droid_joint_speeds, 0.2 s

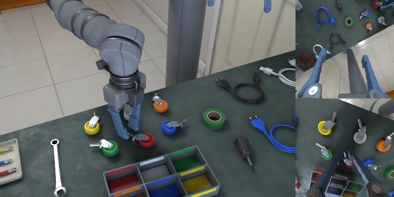R joints 64 25 -65 73 102 -116 27, 620 -169 837, 0 0 -100, -80 59 0, 22. L joints 97 35 -78 119 -121 126 -150, 403 101 1087, 0 0 -100, -21 -98 0, 124. Camera 1138 -81 1413, -74 -5 -67, -6 100 -1

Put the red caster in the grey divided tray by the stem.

[-0.05, -0.02, 0.00, -0.04, -0.08, 0.07, -0.06, 0.83, 0.00, 0.00, 0.00, 0.00, 0.00, 0.00, 0.00, 0.00]
